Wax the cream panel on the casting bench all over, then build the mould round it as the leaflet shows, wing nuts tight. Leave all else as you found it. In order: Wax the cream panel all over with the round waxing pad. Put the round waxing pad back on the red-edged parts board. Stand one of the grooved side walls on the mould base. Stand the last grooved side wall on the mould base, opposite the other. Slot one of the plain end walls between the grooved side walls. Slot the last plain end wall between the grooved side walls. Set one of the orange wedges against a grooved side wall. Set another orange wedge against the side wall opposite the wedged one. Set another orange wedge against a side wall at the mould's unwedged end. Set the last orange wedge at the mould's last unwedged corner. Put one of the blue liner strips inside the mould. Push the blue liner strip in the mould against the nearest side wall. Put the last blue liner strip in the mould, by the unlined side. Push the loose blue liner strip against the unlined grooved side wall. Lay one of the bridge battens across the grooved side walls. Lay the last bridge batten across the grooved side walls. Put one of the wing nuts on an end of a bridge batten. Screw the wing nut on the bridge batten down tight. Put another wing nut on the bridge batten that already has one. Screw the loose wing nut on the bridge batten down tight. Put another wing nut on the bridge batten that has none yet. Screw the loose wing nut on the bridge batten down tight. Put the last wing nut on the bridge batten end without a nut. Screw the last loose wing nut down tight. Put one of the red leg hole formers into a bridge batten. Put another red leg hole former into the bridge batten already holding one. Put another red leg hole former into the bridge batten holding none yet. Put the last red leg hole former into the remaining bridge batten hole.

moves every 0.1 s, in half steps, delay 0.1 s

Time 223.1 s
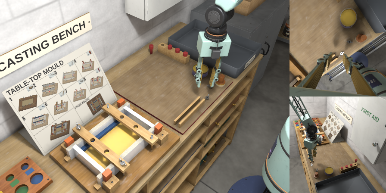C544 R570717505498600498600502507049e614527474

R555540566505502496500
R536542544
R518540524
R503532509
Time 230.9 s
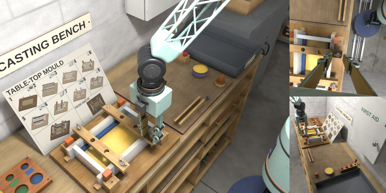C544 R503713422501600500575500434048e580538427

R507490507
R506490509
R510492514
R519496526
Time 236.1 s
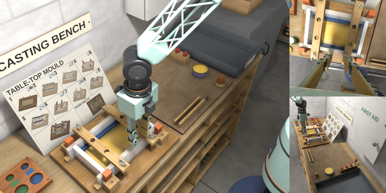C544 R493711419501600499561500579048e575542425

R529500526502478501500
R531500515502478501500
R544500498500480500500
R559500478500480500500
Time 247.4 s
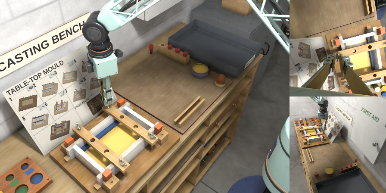C544 R458708466500600500544500410016e556559450

hold
R500506500
R500514500
R500518500
R501518498
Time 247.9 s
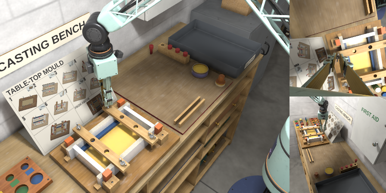C544 R458710466500600500544500410016e555559450

R500520500
R500520500
hold
R499504502500500500500
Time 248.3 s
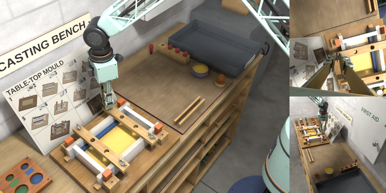C544 R458713465500600500544500410016e553561450

hold
hold
R500504500500500500531
hold
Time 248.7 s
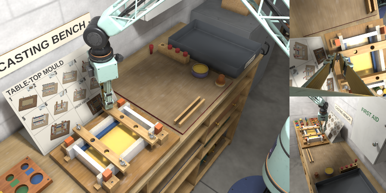C544 R458713465500600500544500410016e553561450

hold
hold
hold
hold
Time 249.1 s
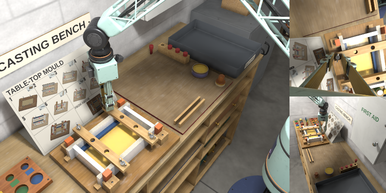C544 R458714465500600500544500410041e553561450

hold
hold
R500496500
R497490501
R498484499
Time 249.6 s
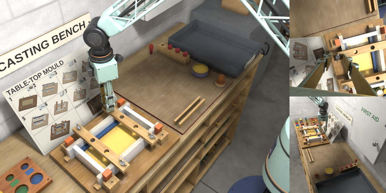C544 R458714465500600500544500410048e553561450

R500484500
R503488499500512500500
R500494500500536500500
R500498500500560500500
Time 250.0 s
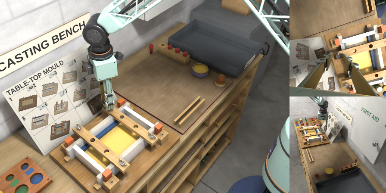C544 R458711465500600500538500408048e555560450

R500500500500578500500
R500500500500586500500
R500500500500588500500
R500502500500586500500
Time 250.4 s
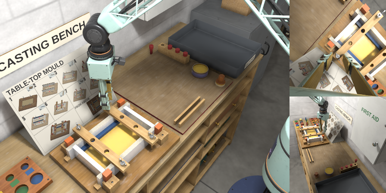C544 R458710465500600500484500401048e555560450

R500500500500586500500
R500500500500586500500
R500500500500584500500
R500500500500574500500
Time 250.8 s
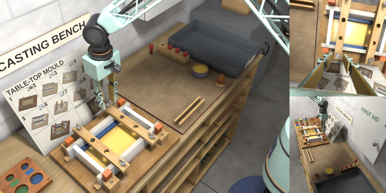C544 R458711465500600500430500429048e555560450

R504500493500558500500
R514500478500530500500
R522500474
R520500487500500500500
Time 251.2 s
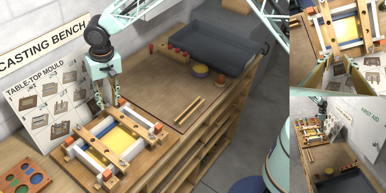C544 R460711463500600500410500456048e555559449

R510500514498496499500
R490500546498488499500
R476498563498482499500
R478500560500480500500
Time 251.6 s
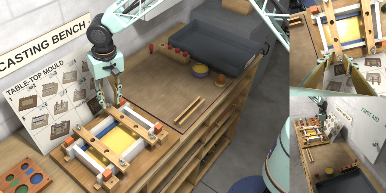C544 R460710467499600500412500452048e556558450

R497502546500478500500
R515500536502478501500
R525500528502480501500
R531498511502480501500
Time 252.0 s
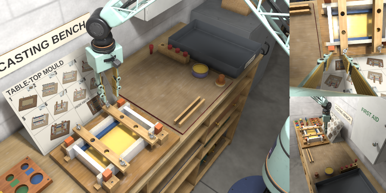C544 R460711476500600499421500439048e555560456

R535500494503478499500
R539500473501478498500
R539500461501480498500
R527500462501480498500
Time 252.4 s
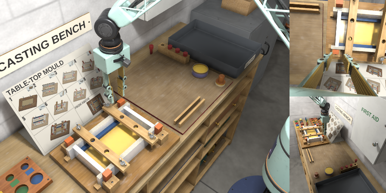C544 R467711474500600500431500428048e560556455

R506502466501478498500
R486500470498478499500
R474500474498480499500
R468500484498480499500
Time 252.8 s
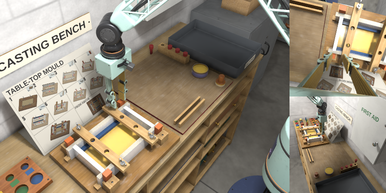C544 R468711467499600500443500418048e561554451

R459502497500480500500
R445502519500478500500
R439500532500478500500
R448502536499480502500
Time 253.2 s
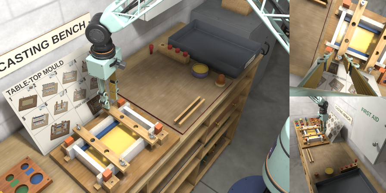C544 R458711468501600501456501410048e556559451

R473500535499480502500
R492500538501480503500
R507500538501480503500
R518500528501480503500
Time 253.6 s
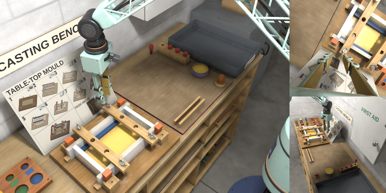C544 R454711476501600500469500405048e551564455

R529500514501478503500
R548500500502478501500
R556498491501480498500
R544498483501480498500
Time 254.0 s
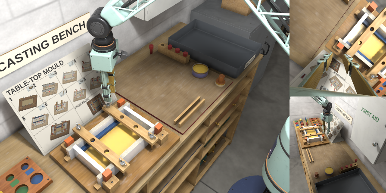C544 R461711478499600500484500401048e555560457

R524502477501478498500
R506500468499478497500
R492500464499480497500
R480502468499480497500
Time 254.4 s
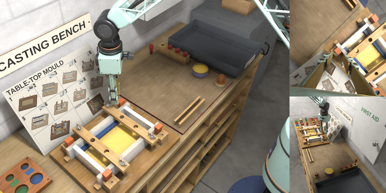C544 R465711473499600500500500400048e559556454

R468502475500480500500
R444500483500478500500
R430500491500478500500
R438502501498480499500
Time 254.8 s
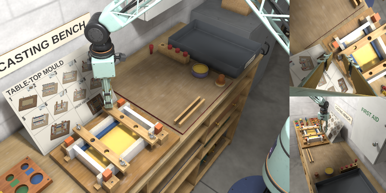C544 R457711468500600501515501401048e555560451

R458502514499480502500
R473500528500480504500
R486502534500480504500
R497500534499478502500
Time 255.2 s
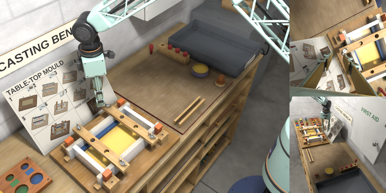C544 R449711471501600500529500404048e549566452

R517500530500478500500
R538500529502480501500
R551500524501480503500
R547498511500480500500
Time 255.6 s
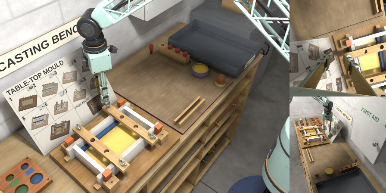C544 R453711477500600500543500410048e550565456

R533498493501480498500
R522500476501478498500
R516500468501478498500
R504500464501480498500
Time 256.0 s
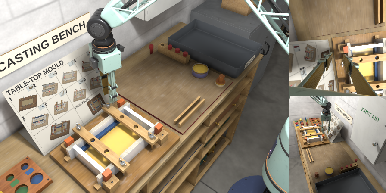C544 R460711475499600500557501418048e555560456

R485500460499480497500
R462500452498478499500
R448502455498478499500
R448502467500480500500
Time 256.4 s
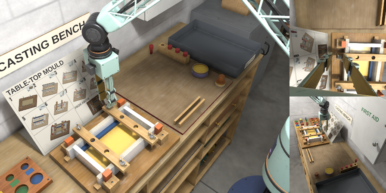C544 R456711467500600500568500427048e554561451

R473502487500484500500
R519502503499490502500
R551502509
R547508509
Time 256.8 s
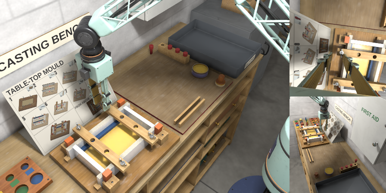C544 R454712464501600501575500434048e550564449

R520516506499508502466
R505514503498526499500
R502502501498546499500
R500498500500564500500
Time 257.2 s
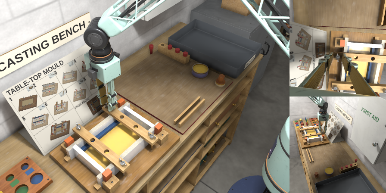C544 R458714465500600500567500426035e554561450

R498500499501562498500
R498500499501538498500
hold
hold
